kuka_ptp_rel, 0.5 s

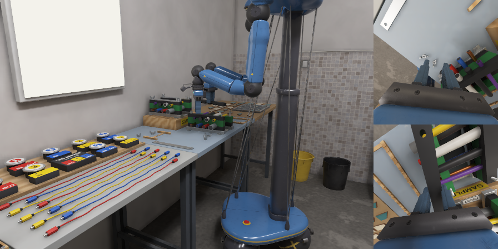R joints -5 -11 124 -1 -112 39, 352 -192 172, 1 -1 -100, 55 83 0, 30. L joints -15 -4 115 0 -111 -150, 389 135 161, 0 0 -100, 26 -97 0, 34. Torso joints 805. Base. Camera 149 1674 456, 19 -95 -23, -98 -19 -1

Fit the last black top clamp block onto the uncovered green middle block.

R: PTP_REL {A1 -11.35, A2 -4.65, A3 1.01, A4 0.26, A5 3.94, A6 -0.66}
R: GRIP(0.0)
